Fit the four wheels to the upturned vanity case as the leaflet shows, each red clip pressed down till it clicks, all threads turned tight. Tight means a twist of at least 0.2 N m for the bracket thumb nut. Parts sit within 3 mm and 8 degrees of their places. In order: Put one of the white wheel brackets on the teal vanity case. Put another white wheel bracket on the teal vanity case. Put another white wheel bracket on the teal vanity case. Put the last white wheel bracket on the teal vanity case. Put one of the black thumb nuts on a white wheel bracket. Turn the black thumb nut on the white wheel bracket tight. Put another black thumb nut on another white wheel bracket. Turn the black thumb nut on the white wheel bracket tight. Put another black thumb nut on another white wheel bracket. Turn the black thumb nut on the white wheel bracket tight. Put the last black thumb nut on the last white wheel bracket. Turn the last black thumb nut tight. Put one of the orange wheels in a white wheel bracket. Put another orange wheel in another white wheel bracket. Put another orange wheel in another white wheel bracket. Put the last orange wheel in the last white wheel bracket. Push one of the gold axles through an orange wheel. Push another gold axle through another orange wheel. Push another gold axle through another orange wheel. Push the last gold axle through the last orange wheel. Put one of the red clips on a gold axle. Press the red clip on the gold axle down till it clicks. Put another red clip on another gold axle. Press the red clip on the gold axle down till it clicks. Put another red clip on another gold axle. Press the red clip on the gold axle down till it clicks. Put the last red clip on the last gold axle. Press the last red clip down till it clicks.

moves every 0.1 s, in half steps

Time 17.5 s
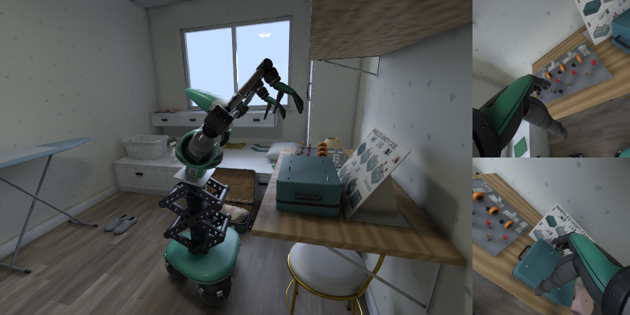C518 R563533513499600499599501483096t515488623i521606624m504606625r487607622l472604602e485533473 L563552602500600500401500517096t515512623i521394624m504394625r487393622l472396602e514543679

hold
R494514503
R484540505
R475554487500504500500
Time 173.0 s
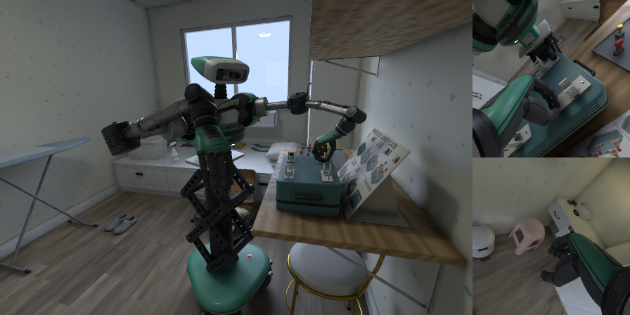C518 R492557372500600500533500406042t515518625i521575625m504576625r488576622l472578609e409538425 L597582481500600499587500451016t515470624i524439626m506440625r490457556l478458551e583526540

L502502501500570500500e475492462
L502502501500566500500
L502502501500546500500
hold
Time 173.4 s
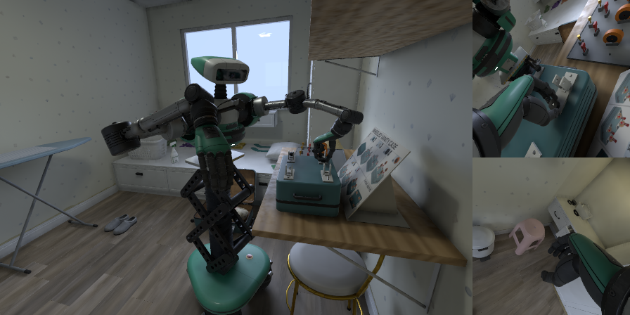C518 R492557372500600500533500406042t515518625i521575625m504576625r488576622l472578609e409538425 L597582481499600500561501421016t515471624i524439626m506440625r490457556l478458551e579524534

hold
Lt502472489i497517493m499512494
Lt501488497i499507498m500505498
L500502500498500499500t500501500i500499500m501500500
Lt500501500m500499500
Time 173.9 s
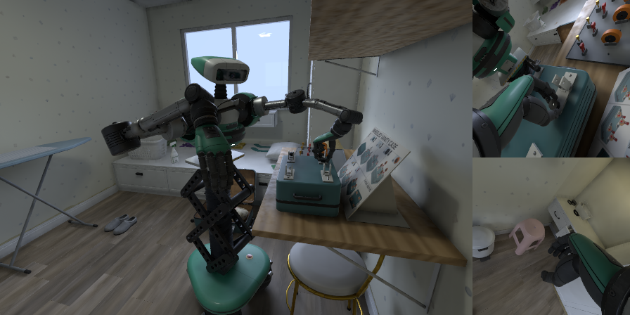C518 R492557372500600500533500406042t515518625i521575625m504576625r488576622l472578609e409538425 L597582481500600500560500420019t516473624i525438626m507439625r490457556l478458551e579523534

Lt500501500i499498500m500498500
Lt500501500i499498500m500498500
Lt500504500i500495500m500495500
Lt500506500i500493500m500491500r500501502l500501501
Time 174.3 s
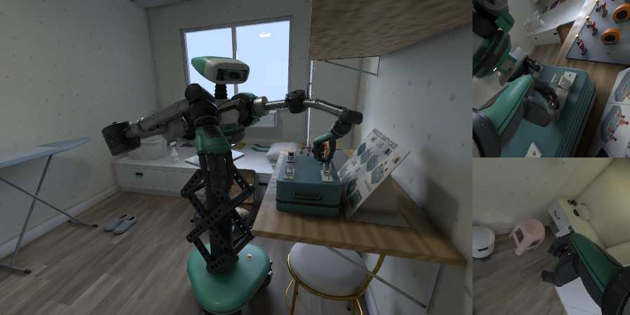C518 R492557372500600500533500406042t515518625i521575625m504576625r488576622l472578609e409538425 L597582481500600500561500421026t515475624i524434626m506435625r490457556l478458551e579523534

L500500500t500503500m500493500r500502506l501502505
Lm500497500r500502504l500502504
Lt500499500i500500499r500501506l500500504
Lt500499500r500501505l500501504
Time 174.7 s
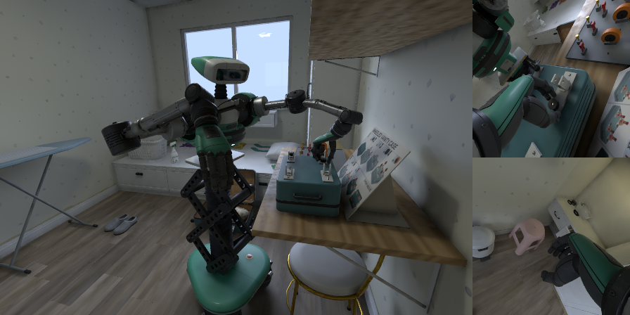C518 R492557372500600500533500406042t515518625i521575625m504576625r488576622l472578609e409538425 L597582481500600500561500421032t515477624i524430625m506430625r490459563l478460556e579523534

L500500500501498498500l501501504
L500498500501468498500r500500502
L500498500500432500500r500500501e516504525
L501500503502412501500
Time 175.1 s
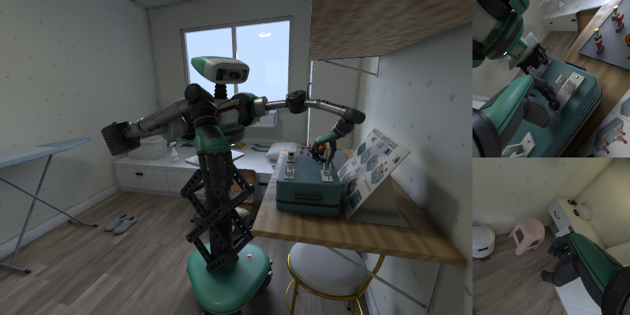C518 R492557372500600500533500406042t515518625i521575625m504576625r488576622l472578609e409538425 L597582480501600500583499445032t515477624i524430625m506430625r490460566l479461559e580524536

L501498503502408501500e529494559
L499498502500408500500
L500498500500406500500
L500496500500406500500e531512601
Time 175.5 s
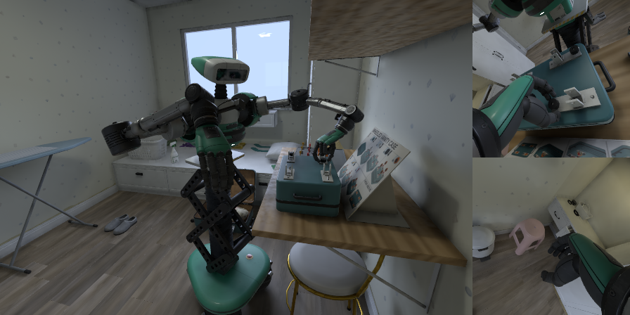C518 R492557372500600500533500406042t515518625i521575625m504576625r488576622l472578609e409538425 L597582480501600501599499511032t515477624i524430625m506430625r490460566l479461559e587523551

L499496502499406502500
L501498503497406501500
L500498500498408499500t500498500i500501500m500502500
L498498499500408500500t500495500i500504500m500505500e497472585
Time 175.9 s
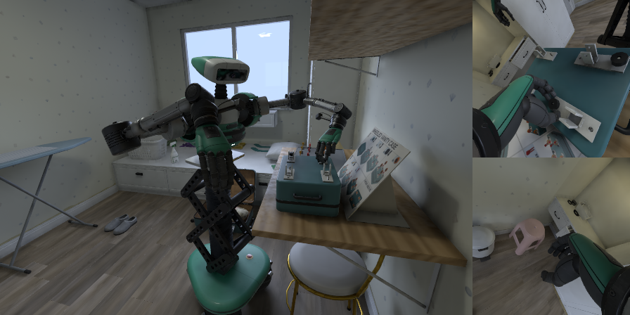C518 R492557372500600500533500406042t515518625i521575625m504576625r488576622l472578609e409538425 L598582481500600501569499572030t515476624i524431625m506431625r490460566l479461559e590523572

L496498498500408500500m500505500
L496498500499438502500t500496500i500504500m500505500
L497498501497476501500t499496500i500504500m500505500
Lt500501500i500504500m500505500
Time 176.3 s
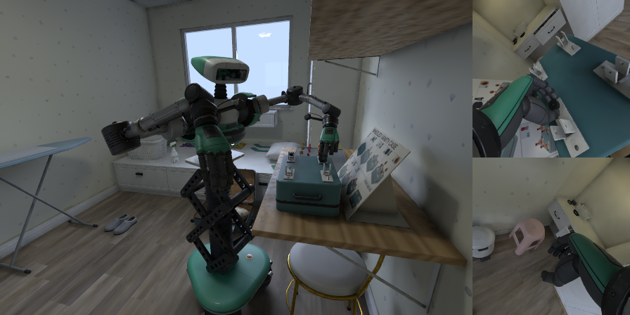C518 R492557372500600500533500406042t515518625i521575625m504576625r488576622l472578609e409538425 L597582481500600500538500592021t515472625i524436625m506436626r490460566l479461559e589518582

Li500504501m500500499
Li500504500
Li499506500
Lt500495499i499503499m500503500
Lt501485496i498507497m500507498r500500498l500499498
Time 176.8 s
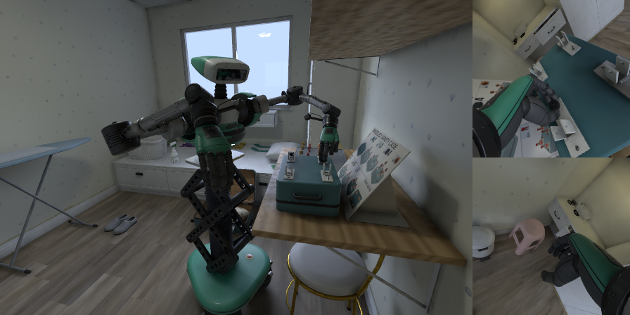C518 R492557372500600500533500406042t515518625i521575625m504576625r488576622l472578609e409538425 L597582481500600499539501592020t515473624i524440626m506437625r490460566l479461559e589518582

Lt501483495i498508496m500508497r500500497l501500497
Lt501481494i498510496m499509496r500500497l501500497
Lt502479493i498511496m499510496r500500497l501500498
Lt502477493i498512496m499511496r500500497l500500498
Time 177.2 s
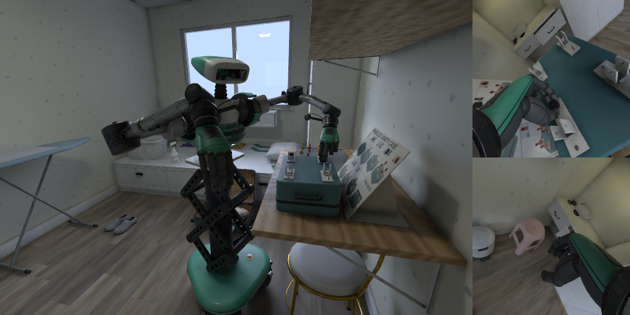C518 R492557372500600500533500406042t515518625i521575625m504576625r488576622l472578609e409538425 L597582481500600500539500592017t515471624i524440625m506438625r490460562l479461556e589518582

Lr500500497l500500498
Lr500500497l500500498
Lr500499497l500499498
L500500500500502500500
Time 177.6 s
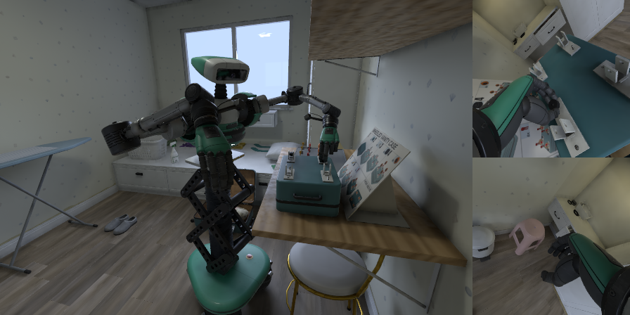C518 R492557372500600500533500406042t515518625i521575625m504576625r488576622l472578609e409538425 L597582481500600500539500592016t515470624i524440625m505438625r490460559l479460553e589518582

L500500500500522500500
L500500500500550500500m501511495r499499498l500499499e508516461
L500500500500566500500
L500500500500570500500t499479492i498513495r500499499l500499499
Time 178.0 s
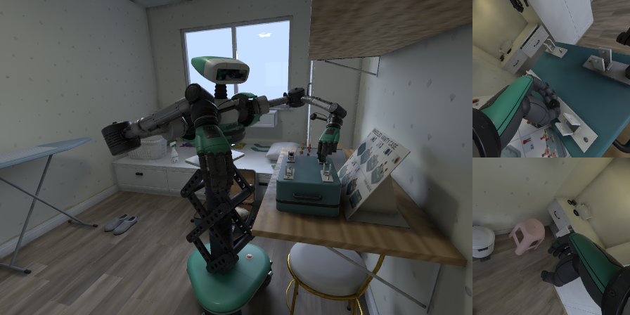C518 R492557372500600500533500406042t515518625i521575625m504576625r488576622l472578609e409538425 L597582481500600500565500576016t518470624i524439625m506439625r490458557l478459552e590522576

L502500501500570500500t497477491i498514495m499511495r500499499l500499499
L501500503500570500500t497474489i497515494m499512494e496512432
L501500503498570499500t497471488i497517493m499514493r500499499
L502500501498570499500t496470488i497518493
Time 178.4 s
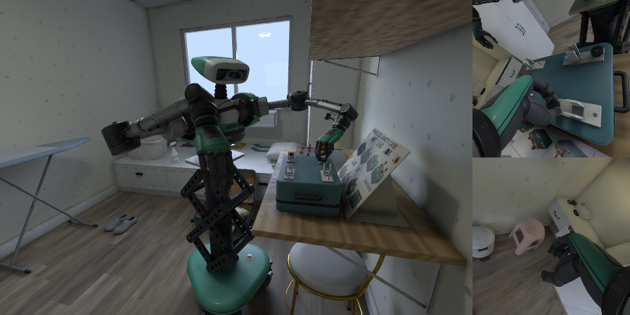C518 R492556372500600500533500406042t515518625i521575625m504576625r488576622l472578609e409538425 L597582481500600500592500540015t520469624i524439626m506439625r490458556l478458551e590525562

L502500501500570500500e484506425
L501502503500570500500t494471487
L501502503500556500500
L502500501501536498500t491471487
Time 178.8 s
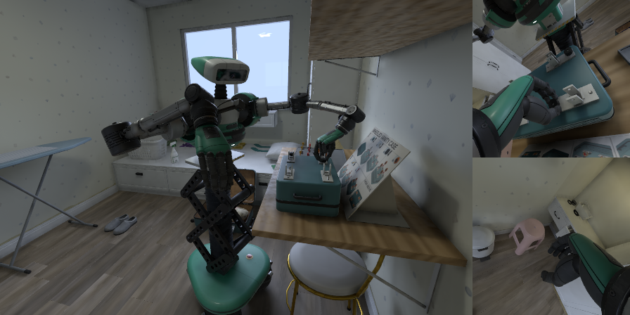C518 R492557372500600500533500406042t515518625i521575625m504576625r488576622l472578609e409538425 L597582481500600499600500490013t522468624i525439626m505440624r490457556l478458551e587527548

L500500500501526498500
L500502500500524500500t489473488m501514493
L502502501500526500500
L502502501501526498500t487473488
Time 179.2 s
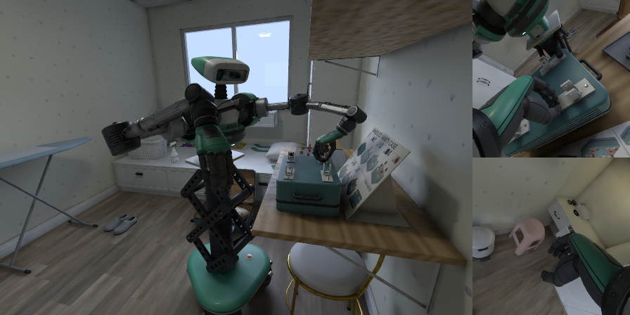C518 R492557372500600500533500406042t515518625i521575625m504576625r488576622l472578609e409538425 L597582480499600499595501469012t523467623i526440625m505440624r490457556l478458551e585528543

L500500500500492500500
hold
Lt486473488
hold
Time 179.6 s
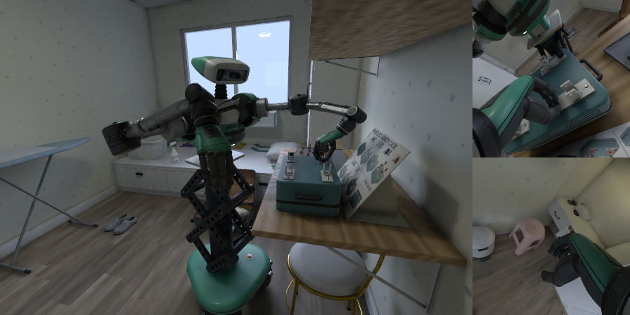C518 R492556372500600500533500406042t515518625i521575625m504576625r488576622l472578609e409538425 L597582481499600499596501472013t522467623i526440625m505439625r490457556l478458551e585528544

Lt486473487i495516493
Lt493484495i497510497m500510496
Lt498497499i500502499m500502499
Lt500501500i501500500m500499500
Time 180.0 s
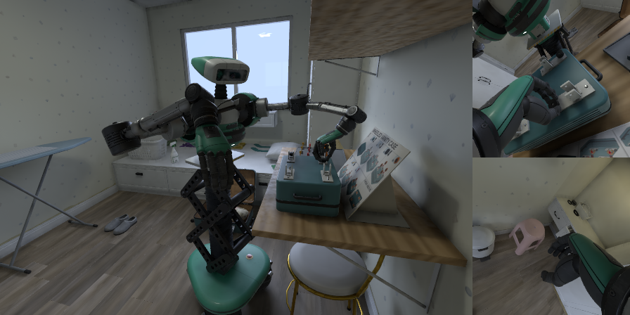C518 R492556372500600500533500406042t515518625i521575625m504576625r488576622l472578609e409538425 L597582481499600499596501472015t522469624i526439626m505439625r490457556l478458551e585528544

Lt500501500i500499500m500498500
Lt499502500i500498500m500498500
Lt499502500i500498500m500497500
Lt496508500i500490499m501492500r500502502l500501502
Lt494510500i500488499m501492500r500501504l500501503
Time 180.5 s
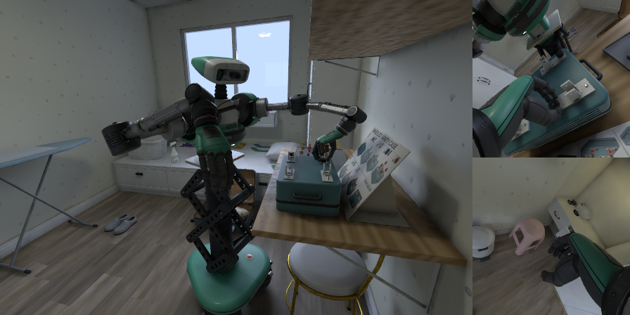C518 R492557372500600500533500406042t515518625i521575625m504576625r488576622l472578609e409538425 L597582480499600499596501472024t522473624i526435626m505434625r490458556l478458551e585528544

Lt494506501i498492500r500503505l501502506
Li498498500r500501506l500501504
L500488500t498500500m501499500l500500503
L500464500t499500500r500499503l500500502
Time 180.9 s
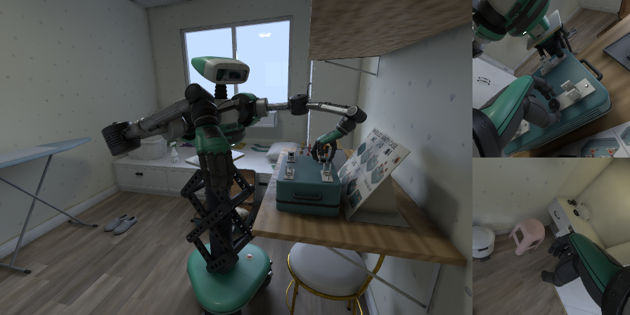C518 R492557372500600500533500406042t515518625i521575625m504576625r488576622l472578609e409538425 L597582480499600499596501472036t516479625i524427625m506428625r490460562l478460556e585528544

L503444511500498500500r500500502
L508440539500494500500r500500502e513466543
L515450565500486500500l501500501e520468579
L520470584500474500500e525482600
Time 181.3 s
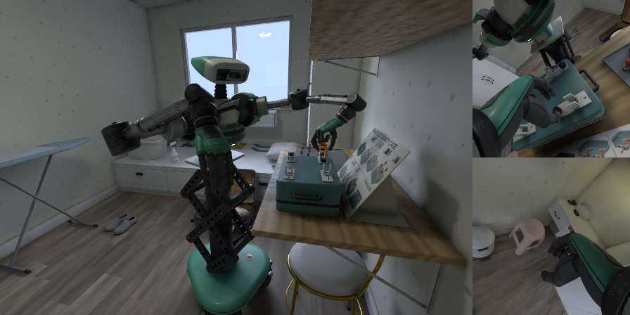C518 R492557372500600500533500406042t515518625i521575625m504576625r488576622l472578609e409538425 L599570488500600499597500477037t515479624i524427625m507428625r490460565l478460558e587521553

L522490589500466500500e520492609
L520496579500462500500l500501501
L517502573502462501500
L516506570502462501500
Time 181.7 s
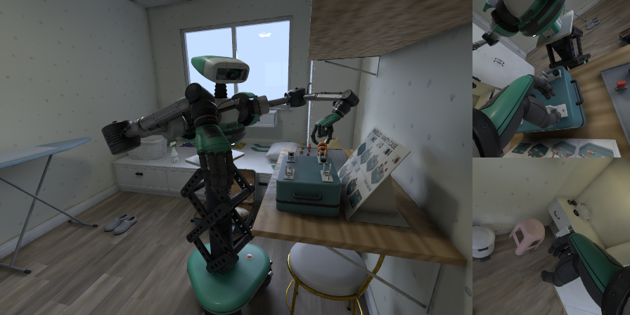C518 R492556372500600500533500406042t515518625i521575625m504576625r488576622l472578609e409537425 L603569503500600499600500501037t515479624i524427625m507428625r490460566l479461559e590521576

L517504569500462500500
Re498500499 L516506570500462500500e485506585
L516508570502462501500e478506582
L516508570502464501500e476512578
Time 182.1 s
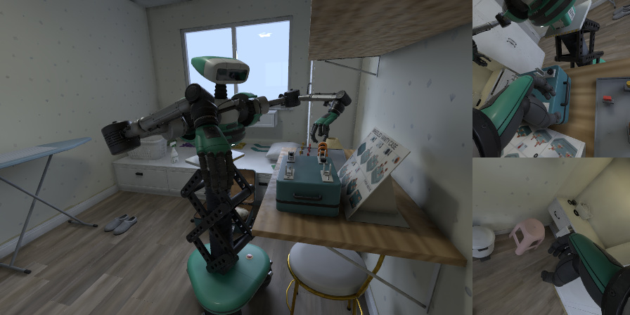C518 R492557372500600500533500406042t515518625i521575625m504576625r488576622l472578609e409538425 L607570521500600499594501533037t515479624i524427625m507428625r490460566l479461560e587523595

L516508570500464500500e472516576
L516510570500462500500e469518574
L517512569500462500500e463520568
L517512569500462500500e463520564
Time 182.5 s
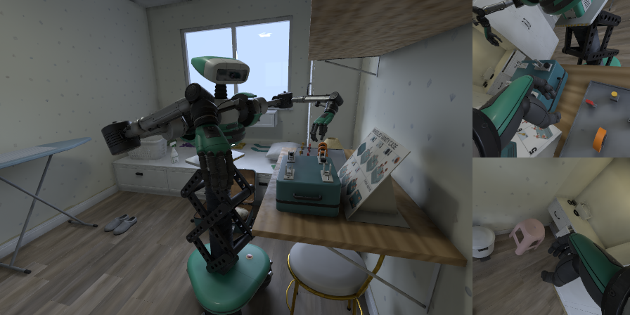C518 R492556372500600500533500406042t515518625i521575625m504576625r488576622l472578609e409538425 L610573536500600499582501558037t515479624i524427625m507428625r490460566l479461560e580527612

L516512570502462501500
L516512570502462501500
L517514569500464500500
L517514569501464498500
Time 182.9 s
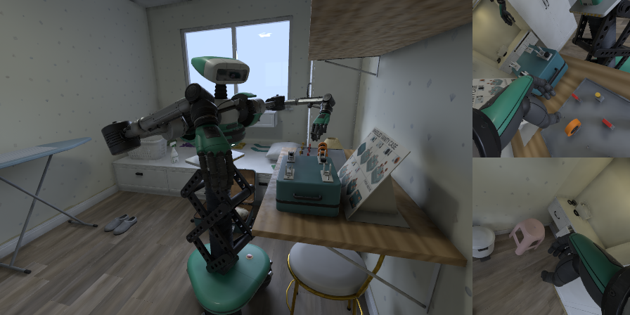C518 R492557372500600500533500406042t515518625i521575625m504576625r488576622l472578609e409538425 L614576551500600499562501579037t515479624i524427625m507428625r490460566l479461560e570532624

L517514569501462498500
L516514570500462500500
L517514569500462500500
L515514568502462501500
